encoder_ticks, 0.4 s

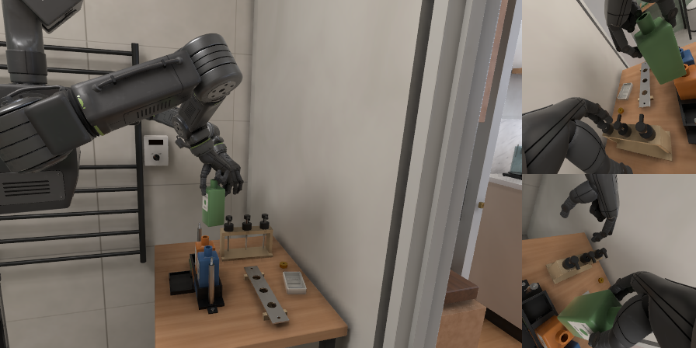R joints 115 6 -115 105 82 -75 90, 453 29 252, -17 -24 -96, 98 7 -19, 45, tips 13 10 105, 20 68 105, 6 68 105, -8 36 47, -18 35 43. L joints 101 51 -115 97 110 -38 -23, 546 168 217, 0 0 -100, -52 86 0, 60, tips 13 -3 105, 20 -76 105, 5 -75 105, -9 -34 55, -18 -33 50. Torso joints 785. Base. Camera 156 -821 517, 45 86 -23, 89 -45 4
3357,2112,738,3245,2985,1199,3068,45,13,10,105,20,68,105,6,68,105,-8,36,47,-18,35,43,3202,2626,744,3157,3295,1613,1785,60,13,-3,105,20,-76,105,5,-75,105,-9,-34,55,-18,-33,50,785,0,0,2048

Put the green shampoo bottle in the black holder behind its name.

3222,1985,713,3157,2938,1140,3281,30,14,32,101,19,57,104,5,57,103,-8,35,47,-18,35,43,3202,2624,744,3157,3294,1614,1788,60,13,-2,104,20,-76,105,5,-75,105,-9,-34,55,-18,-33,50,785,0,0,2048
